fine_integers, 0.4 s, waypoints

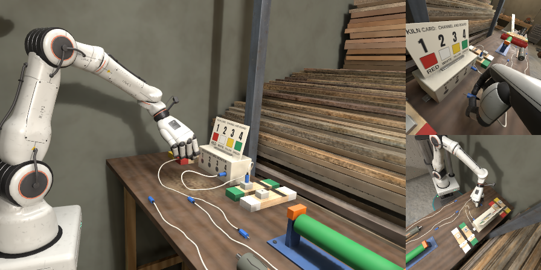R 591 251 71, 27 21 -94, 45 -89 -7, 0, tips 25 51 154, 26 79 157, 9 64 89, -14 61 79, -31 59 72. Base. Camera 266 -809 443, 33 91 -24, 94 -33 5
59054,25109,7054,-28821,-6679,-4700,0,2545,5125,15429,2634,7886,15666,939,6387,8862,-1436,6130,7928,-3148,5889,7189,0,0,0

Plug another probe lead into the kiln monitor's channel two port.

63281,23157,3503,-30266,-2667,-6384,0,2681,5937,15086,2787,7065,15242,936,6389,8852,-1462,6121,7916,-3042,5939,7239,2,2,0
